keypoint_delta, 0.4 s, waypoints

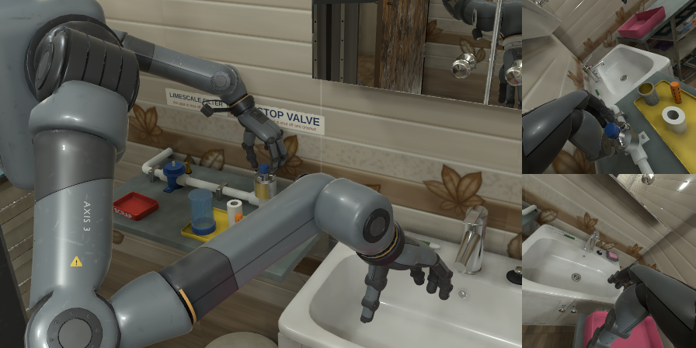R 173 603 715, 0 100 1, 82 0 57, 96, tips 17 -13 122, 29 106 123, 6 107 125, -18 107 121. L -25 694 1320, 0 100 2, -87 -1 49, 32, tips 17 -22 123, 26 -71 125, 6 -71 124, -13 -40 66. Base. Camera 819, -2 48 88, 100 5 0

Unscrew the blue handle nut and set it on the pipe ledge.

R500500502501499497501500497 L501498500515500517489500475t500500500i500500500m500500500r500499499
